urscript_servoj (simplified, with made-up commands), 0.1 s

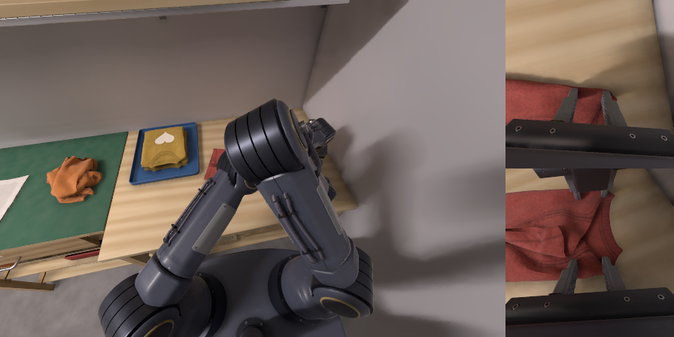R joints -56 54 -74 146 -36 -35 58, 378 -257 819, 57 -16 -80, -27 -96 0, 37. L joints -47 87 13 34 -38 66 48, 504 -304 818, 27 -7 -96, -27 -96 0, 36. Torso joints 447. Base. Head -9 54. Camera 43 -12 1451, 57 -9 -81, -15 -99 0
right: servoj([-0.9715, 0.9505, -1.2923, 2.5530, -0.6333, -0.6060, 1.0176])
right: rq_move(170)
left: servoj([-0.8242, 1.5140, 0.2220, 0.5885, -0.6700, 1.1528, 0.8311])
left: rq_move(171)
set_torso([0.447])
set_base([0.000, 0.000, 0.0000])
set_head([-0.1489, 0.9503])

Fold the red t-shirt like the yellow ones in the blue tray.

right: servoj([-0.9809, 0.9567, -1.2779, 2.5429, -0.6290, -0.5796, 1.0287])
right: rq_move(193)
left: servoj([-0.8180, 1.5094, 0.2206, 0.6002, -0.6704, 1.1467, 0.8303])
left: rq_move(188)
set_base([0.000, 0.000, 0.0001])
set_head([-0.1517, 0.9475])
